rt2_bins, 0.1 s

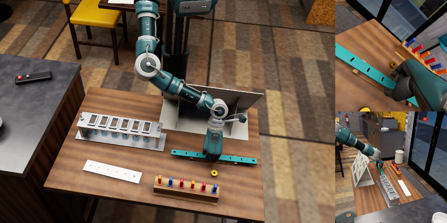R 564 33 30, -8 3 -100, 95 -29 -9, 12, tips 15 28 125, 15 66 126, 7 43 74, -10 40 66, -21 39 59. Base. Camera 1197 -329 1099, -64 15 -75, 19 98 4

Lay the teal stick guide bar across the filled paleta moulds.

0 128 127 137 128 128 128 255 128 133 126 129 124 126 128 128 127 128 128 127 128 128 127 128 128 128
